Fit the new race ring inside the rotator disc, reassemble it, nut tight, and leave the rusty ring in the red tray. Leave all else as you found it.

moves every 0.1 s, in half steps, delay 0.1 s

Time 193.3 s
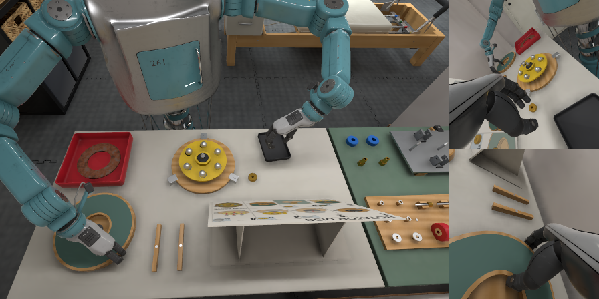C556 R426681286492599506579510439064t515510624i521589626m504589625e363609345 L551651359500600500595500530033t515477624i524429625m506429626e583587431

R501436499
R503414500501500501500
R504408501
R517416511
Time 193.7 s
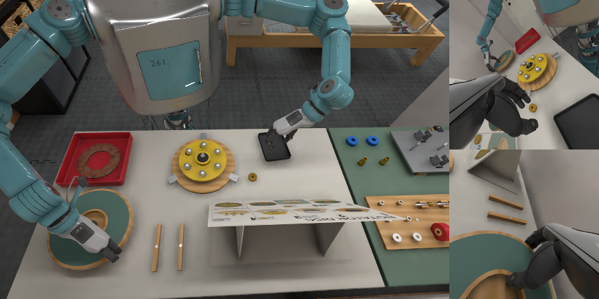C556 R426671286493600506579509439064t516510625i519589626m504589625e360605346 L551651359500600500595500530033t515477624i524429625m506429626e583587431

R544436533
R570456552e513484487
R587476563
R591490567
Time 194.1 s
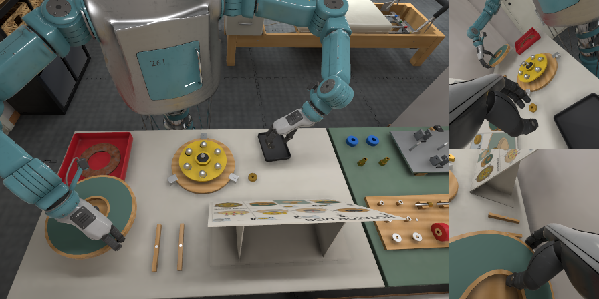C556 R432658290493600506579509439064t516510625i519589626m504589625e360600345 L551651359500600500595500530033t515477624i524429625m506429626e583587431

R593496569
R593496569503500503500t504558476i501456490
R593494569
R594494570e568512475
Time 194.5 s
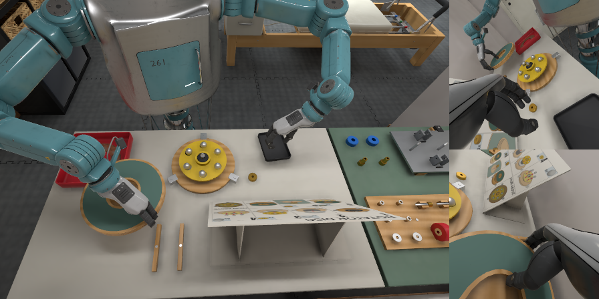C556 R450656304492600506579510439064t516510625i519589626m504589625e368603340 L551651359500600500595500530033t515477624i524429625m506429626e583587431

R593494569e575512477
R593496569e581512480
R591496570e588514484
R591494570e592512488
